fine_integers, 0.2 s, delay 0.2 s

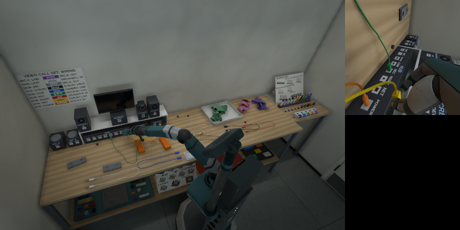R 801 295 125, 77 -26 -58, 35 94 5, 3, tips 15 34 124, 16 58 126, 6 45 63. Base. Camera -285 706 1282, 58 -48 -66, -62 -78 3
80079,29534,12488,4160,21552,-1470,292,1548,3356,12448,1641,5808,12579,610,4487,6290,0,0,0

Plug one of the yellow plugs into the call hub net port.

83032,33048,5210,3913,21565,-1313,0,1727,4445,12164,1741,4908,12279,609,4483,6206,-1,0,3
